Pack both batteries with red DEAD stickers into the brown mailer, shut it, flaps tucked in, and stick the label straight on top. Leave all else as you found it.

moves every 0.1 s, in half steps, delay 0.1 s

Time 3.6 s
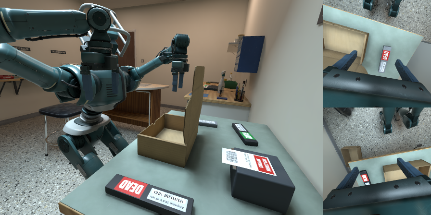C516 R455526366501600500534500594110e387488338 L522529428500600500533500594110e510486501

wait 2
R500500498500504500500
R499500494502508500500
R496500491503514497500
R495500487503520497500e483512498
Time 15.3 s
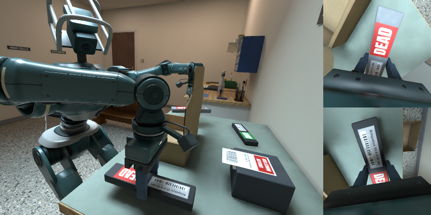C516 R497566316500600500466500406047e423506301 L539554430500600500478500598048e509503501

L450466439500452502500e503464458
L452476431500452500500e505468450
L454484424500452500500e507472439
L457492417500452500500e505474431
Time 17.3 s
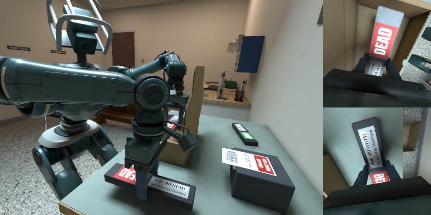C516 R497566316500600500466500406047e423506301 L514563383500600499408500538048e511495458

L500566500e508524492
L500546500e505514493
L500528500
L498516500
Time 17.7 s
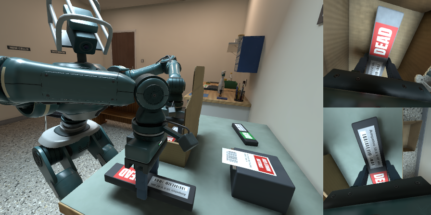C516 R497566316500600500466500406047e423506301 L514574383500600499408500538048e512499456

L498510500500500500512
hold
hold
hold
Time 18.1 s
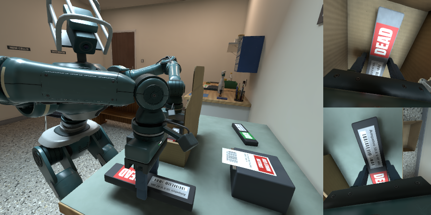C516 R497566316500600500466500406047e423506301 L514575383500600499408500538059e513500456

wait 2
R486482520500488500500 L498492500
R470464539500474498500 L498478500
R460448558500460498500 L498452500
R458444569500452498500 L501432504
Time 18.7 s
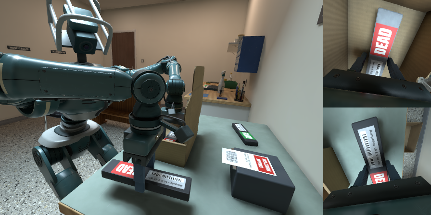C516 R493561321501600500478500402047e419504300 L514572383499600499408500538060e512498457

R469448574500450500500 L504414509498498498500
R482456576500450500500 L508404519496498499497
R500466576500448502500 L515402531493500497500
R513476577500448502500e541480528 L522406544491500498495e487462560
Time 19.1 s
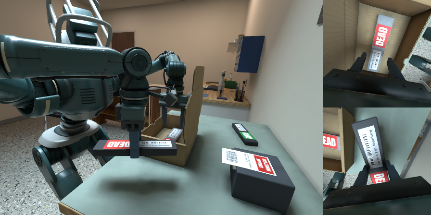C516 R487551338501600500519500402047e421500302 L515551386501600496407502537057e510490464

R526484578500448502500e553482535 L528412553491500498500
R535488576500450502500 L531414559493498497495
R543494574500450502500 L536418560493498497500
R547498575500450500500 L544420560494500499493
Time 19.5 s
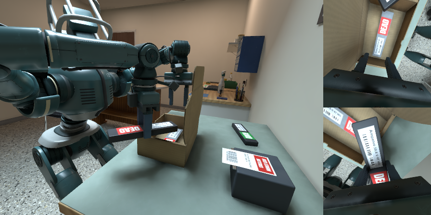C516 R493549352500600500550500413047e433497311 L521535396503600491407506536047e507485478

R552500577500448500500 L554426558494500501500
R554500578500448500500 L563434552495500503495
R556502578502450500500 L576450538495500507500
R558504575502452498500 L586466526496502511500
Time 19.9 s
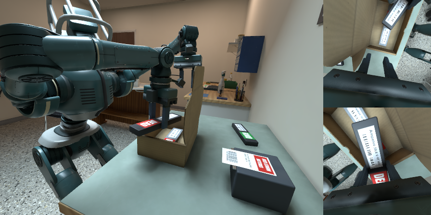C516 R505549371499600500581501442047e447499323 L535519409500599485407506536035e506485483

R549504563500460498500 L580486509498502511500
R537502545500470498500 L563502498498502509500
R517500523502484500500 L536506494499502504500
R506498507502494500500
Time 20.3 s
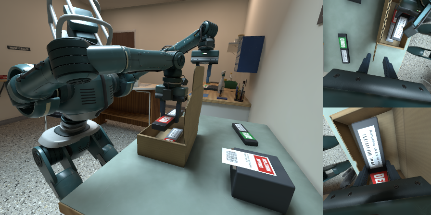C516 R513550381500600500592500462047e455501333 L549518410493598484407500538035e509488475

hold
hold
R500520500e500502498
R500544500
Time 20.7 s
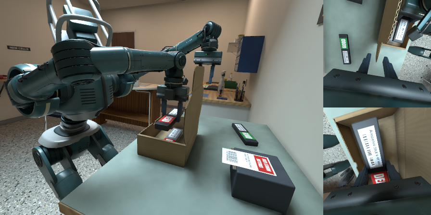C516 R513550381500600500593500462047e455501333 L549518409493598484407500538035e509488475

R500568498
R500576498
R498564500
R498542500
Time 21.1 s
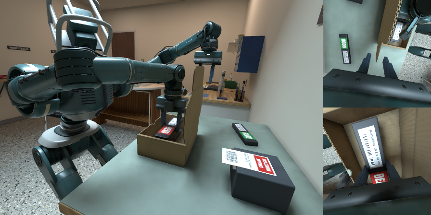C516 R513566381500600500593500462047e456507332 L549518409494598484407500538035e509488475

R500522500
R500512500500500500512
hold
hold
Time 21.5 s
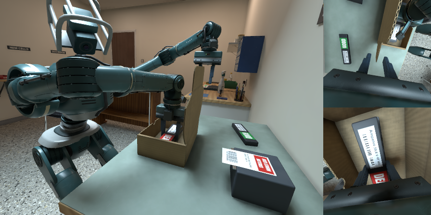C516 R513569381500600500593500462054e456509331 L549518409494598484407500538035e509488475

hold
R500502500
hold
hold
hold
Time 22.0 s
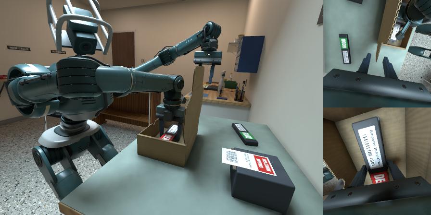C516 R513570381500600500593500462059e456509331 L549518409494598484407500538035e509488475

R500488500
R500472500
R500450500
R499432496
R494416481501500496500
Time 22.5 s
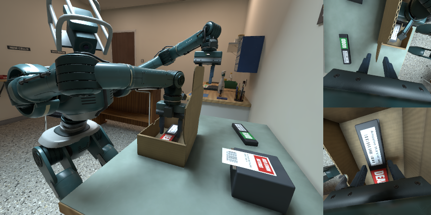C516 R513562381500600500593500462059e455505332 L549518409494598484407500538035e509488475

R490408463500500492495
R485406450502500491500
R484408444504500491495
R484412436505500493500
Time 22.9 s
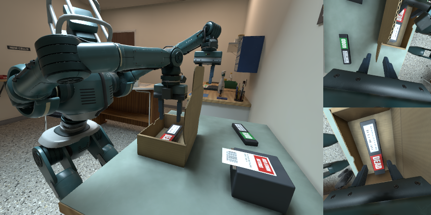C516 R510543373505600502593496462050e447497325 L549518409494598484407500538035e509488475

R484416430503500493494e454468467
R490422426505502495500e457472473
R495426421505502495493
R506436417508500498500
